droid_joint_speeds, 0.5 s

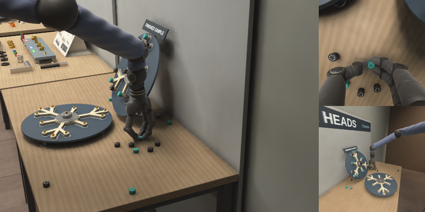R joints 66 73 -96 80 -59 -3 111, 633 -747 21, 2 -1 -100, 97 -24 2, 8, tips 0 -22 175, 15 7 177, -15 10 177. Torso joints 896. Base. Camera -594 -1781 822, 73 56 -39, 60 -80 -2

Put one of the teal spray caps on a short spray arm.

[0.06, 0.11, 0.06, 0.19, -0.12, -0.05, 0.06, 1.00, 0.000, 0.000, 0.000, 0.000, 0.000, 0.000, 0.000, 0.000, 0.000, 0.001, 0.000, 0.000, 0.000]
